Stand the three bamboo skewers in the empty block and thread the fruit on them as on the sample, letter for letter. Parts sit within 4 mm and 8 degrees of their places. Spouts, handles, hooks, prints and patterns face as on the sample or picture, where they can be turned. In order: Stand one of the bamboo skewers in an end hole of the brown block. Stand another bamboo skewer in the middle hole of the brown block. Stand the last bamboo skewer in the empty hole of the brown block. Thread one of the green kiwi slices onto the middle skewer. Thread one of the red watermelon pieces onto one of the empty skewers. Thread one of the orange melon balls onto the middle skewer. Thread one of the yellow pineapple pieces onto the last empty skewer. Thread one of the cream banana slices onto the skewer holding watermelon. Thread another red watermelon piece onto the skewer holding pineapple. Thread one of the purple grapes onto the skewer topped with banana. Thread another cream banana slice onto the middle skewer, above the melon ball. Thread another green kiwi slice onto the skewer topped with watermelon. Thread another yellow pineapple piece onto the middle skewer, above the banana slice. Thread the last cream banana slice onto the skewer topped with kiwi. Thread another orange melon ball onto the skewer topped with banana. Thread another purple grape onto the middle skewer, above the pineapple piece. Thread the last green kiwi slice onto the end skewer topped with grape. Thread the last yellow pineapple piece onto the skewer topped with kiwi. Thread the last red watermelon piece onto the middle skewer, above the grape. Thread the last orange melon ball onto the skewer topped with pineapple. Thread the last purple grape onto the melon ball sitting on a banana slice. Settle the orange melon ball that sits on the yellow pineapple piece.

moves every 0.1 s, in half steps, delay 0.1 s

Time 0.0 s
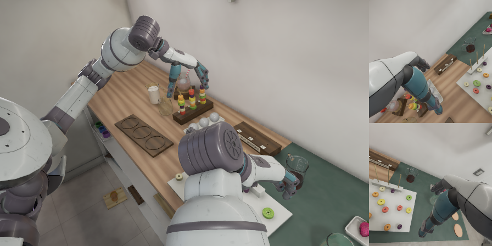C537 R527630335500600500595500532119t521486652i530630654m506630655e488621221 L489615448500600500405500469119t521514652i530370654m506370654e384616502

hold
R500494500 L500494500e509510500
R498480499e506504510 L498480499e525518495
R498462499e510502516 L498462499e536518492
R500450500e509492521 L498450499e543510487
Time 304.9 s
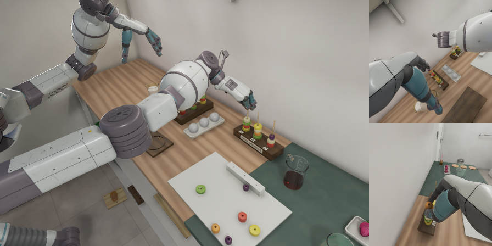C537 R548650462540588525554499416012t522535653i523579654m509556578e448602375 L445593486500600500405500469119t521514652i530370654m506370654e356616533

R498478504t500498500i499502500
R495462509
R496468507i500502500m500500501
Rt500499500i500502500m500499506
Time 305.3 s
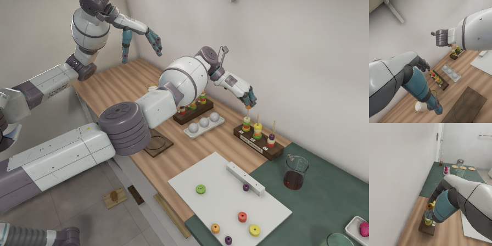C537 R548644463539588525554499416014t522534653i523581654m509556578e447600376 L445593486500600500405500469119t522514652i530370654m506370654e356616533

Ri500502500m500499507
Rt499499500m500500507
Ri499502500m500500504
Rm500500503
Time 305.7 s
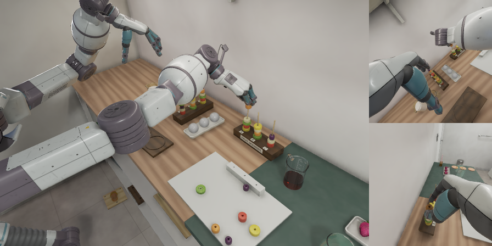C537 R548644463539588525554499416016t522533653i523583654m509555586e447600377 L445593486500600500405500469119t521514652i530370654m506370654e356616533

R500498500t500503500i500498500m499499507
R505498496t500507500i501494500
R506498497t500510500i501491500
Rt500510500i501490500m500500501
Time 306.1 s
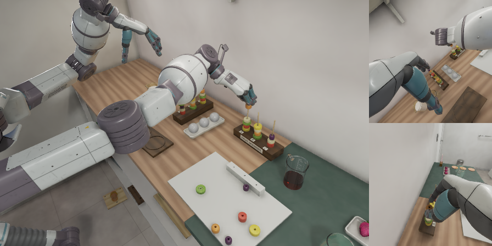C537 R548644462540588525554499416010t522537653i523580654m508554592e447599377 L445593486500600500405500469119t521514652i530370654m506370654e356616533

Rt500501500i500499500
Rt501509497i502491497m500500497
R501500498t499500500i500500501m501500500
Rt500502501i500499501m500500501
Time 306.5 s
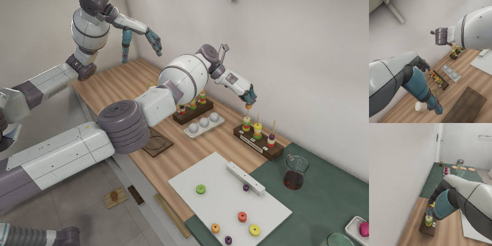C537 R549644462539588525554499416000t522545652i525572653m508554592e447599377 L445593486500600500405500469119t522514652i530370654m506370654e356616533

R501502498i499501502
R500506500t500504499i500495498m499500500
R500512500t501515495i502484495m500500496
R499518502t500502499i500498499m500500499
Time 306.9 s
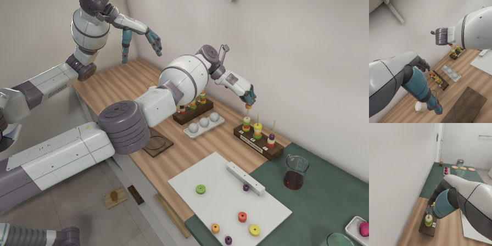C537 R549644462539588525554499416000t522547653i524570654m508554593e447600377 L445593486500600500405500469119t521514652i530370654m506370654e356616533

R500520500t500504499i500497499m500500498
R500528500t500502500i500499500m500500498
R502530501i500499500m500500497
R503528504499500502500
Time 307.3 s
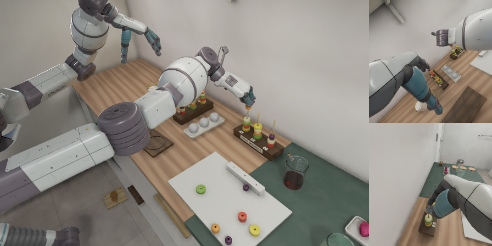C537 R548646462540588525554499416000t523547653i525568653m508554590e447601376 L444592485500600500405500469119t522514652i530370654m506370654e356616533

Rt499504499m500500498
hold
Rm500500498
Rm500500498
R503530504m500500497
R503534504
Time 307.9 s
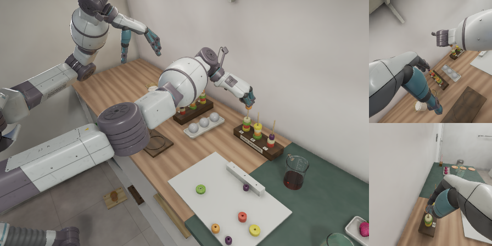C537 R548646461541588525554499416000t523547653i525568654m508554586e447601376 L444592485500600500405500469119t521514652i530370654m506370654e356616533

R503538504m500500497
R504540505
Rm500501497
hold
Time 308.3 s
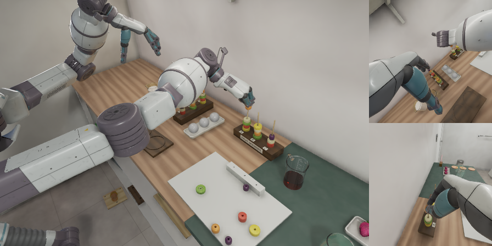C537 R548646461541588525554498416000t523547653i525568654m508555583e448601376 L444592485500600500405500469119t522514652i530370654m506370654e356616533

Rt499505498i500498499m500501498
hold
R505536503t497505498i501494498m500500499
R503548504i501493498
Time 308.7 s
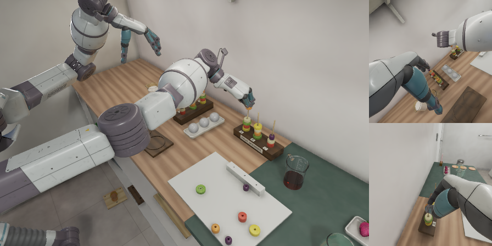C537 R548647462541588525554499416000t526548652i525571654m508556581e448602376 L444592485500600500405500469119t521514652i530370654m506370654e356616533

R502564505t496507498i501492498m500499501
R502584505t496508498i501491498m500499502
R503592508t495509497i501490497
R503586508t495510497i501489497m500500502
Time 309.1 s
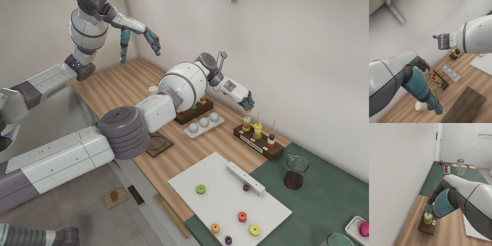C537 R547652462541588525554499416000t527548652i525570654m508555581e448604376 L443592485500600500405500469119t521514652i530370654m506370654e356616533

R501572507t495511497i501489496m500500501
R502562505t496512496i502488496m500500499
R503554504t496511496m500501497
Rt495509497i501491497
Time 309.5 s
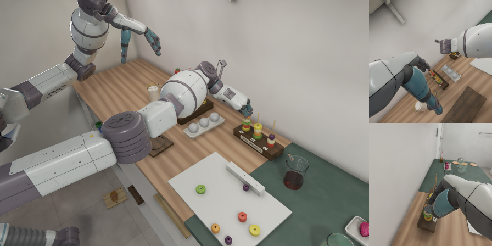C537 R547660462541587525554499416000t527548653i525570654m508555583e448608376 L444592485500600500405500469119t521514652i530370654m506370654e356616533

Rt495507498i500493498m500501498
Rm500500498
Rt495507498i500494498
R504536505t495506498i500495498m501500500
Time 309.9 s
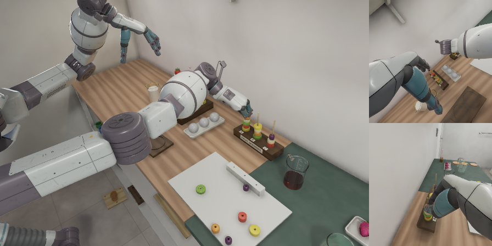C537 R547660462542587525554499416000t527547653i525569654m508556580e448608376 L444592485500600500405500469119t522514652i530370654m506370654e356616533

R504520502t494499499i499502499m500499505
R504506502t494490500i498510500m500497508
R502498501t494487501i498513501m500499512
R500484500t495486501i498513501
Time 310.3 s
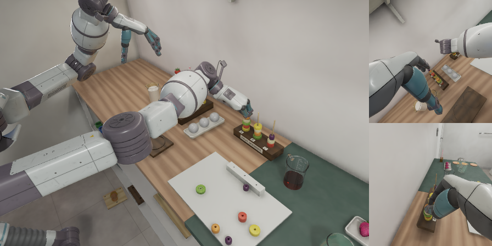C537 R547660462540588525554499416000t524543652i524574654m509554585e448607376 L445593486500600500405500469119t522514652i530370654m506370654e356616533

R498464499t497490501i499507501
R497442494t500497500i500502500m499501502
R495424484i500499500
R491434461t501502500i500499500
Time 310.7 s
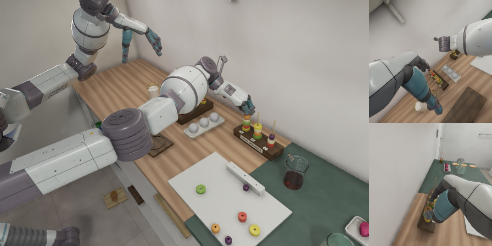C537 R547654462540588525554499416017t521532653i523584655m509554592e448604375 L445592486500600500405500469119t521514652i530370654m506370654e356616533

R482476432m500500501
R475522406
R473542396
R473546396
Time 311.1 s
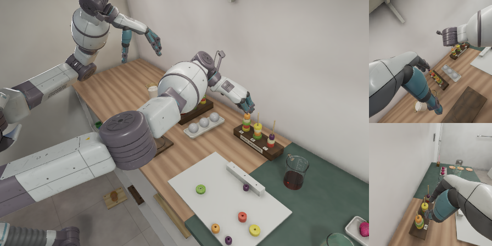C537 R543647450540588525554499416015t522533653i523583655m508555593e455598357 L444593486500600500405500469119t521514652i530370654m506370654e356616533

R470546398
R470546398
R470546398e509524387
R472546397
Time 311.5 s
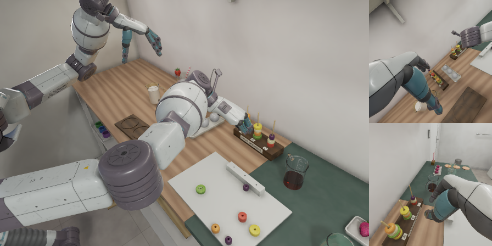C537 R538655429541588525554499416015t522534653i523583655m508555593e459601332 L445593486500600500405500469119t521514652i530370654m506370654e356616533

R472548397
R470546398
R470546398
R472544399
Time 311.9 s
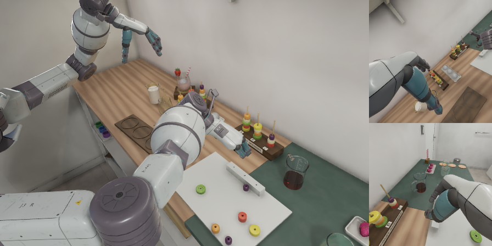C537 R532664408540588525554499416015t522534653i523583655m508555593e459605310 L445593486500600500405500469119t521514652i530370654m506370654e356616533

R472542402
R475538415
R482528436
R488518462
